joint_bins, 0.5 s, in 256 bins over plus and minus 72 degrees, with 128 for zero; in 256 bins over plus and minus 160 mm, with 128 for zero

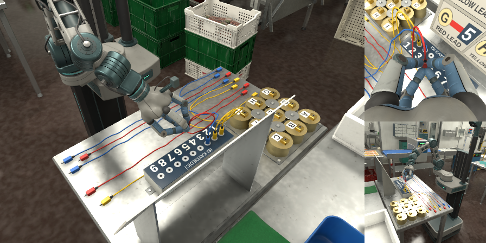R joints 77 -69 18 111 -35 19 103, 573 -50 121, 47 47 -75, 13 -87 -47, 9, tips 0 -19 156, 18 0 156, 0 10 152, -10 0 152. Torso joints 560. Base. Camera 1009 -427 717, -53 46 -71, 66 75 -1

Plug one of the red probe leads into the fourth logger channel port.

127 128 129 128 128 128 128 17 128 122 131 138 128 134 128 138 133 119 128 133 128 128 128 128
